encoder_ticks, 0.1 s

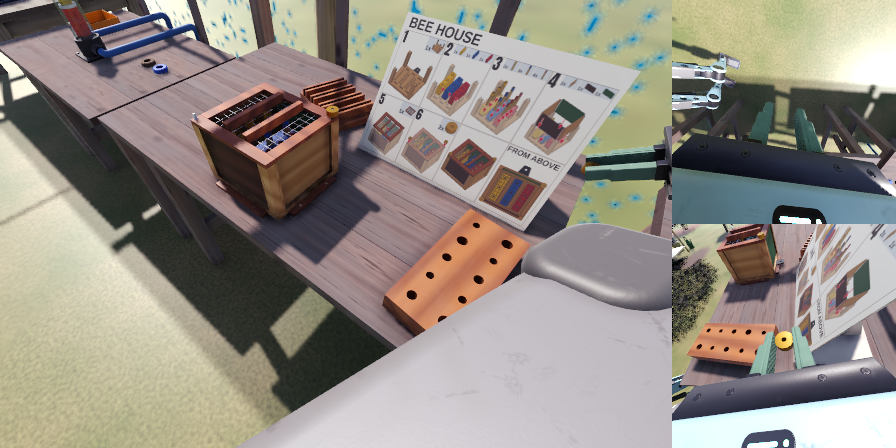R joints 105 130 -92 112 -22 49 -85, 307 -555 176, 74 46 -49, 53 -85 0, 23. L joints 150 62 -94 97 108 -111 -40, 469 384 315, 0 -1 -100, 97 22 0, 30. Torso joints 382. Base. Head -29 52. Camera 189 -37 478, 55 -30 -78, -48 -88 0
3239,3529,1000,3322,1793,2600,1086,23,3749,2758,978,3146,3274,787,1593,30,382,0,0,2048,1721,2634

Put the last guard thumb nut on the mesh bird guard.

3219,3489,1038,3374,1781,2606,1098,19,3749,2758,978,3146,3274,787,1593,30,382,0,0,2048,1722,2634
